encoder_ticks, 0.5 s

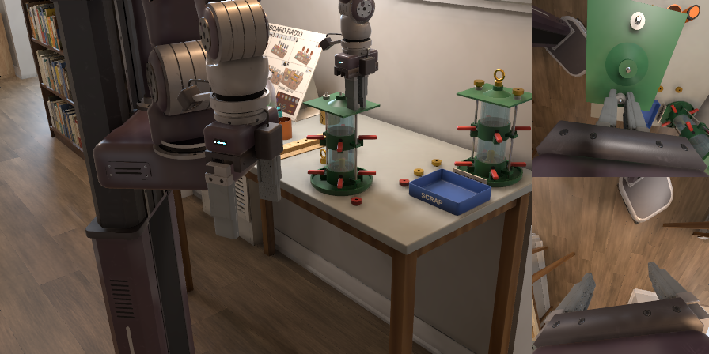R joints 58 -14 31 123 0 40 -38, 190 -394 331, 0 0 -100, 34 94 0, 94. L joints 31 24 7 134 0 14 -75, 299 333 230, 0 0 -100, 70 71 0, 16. Torso joints 802. Base. Camera 345 -1055 686, -18 89 -42, 98 17 -6
2708,1891,2405,3444,2054,2501,1612,94,2403,2321,2133,3574,2043,2211,1191,16,802,0,0,2048

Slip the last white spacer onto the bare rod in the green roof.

2708,1890,2405,3444,2054,2501,1612,94,2401,2321,2134,3574,2042,2210,1193,28,802,0,0,2048
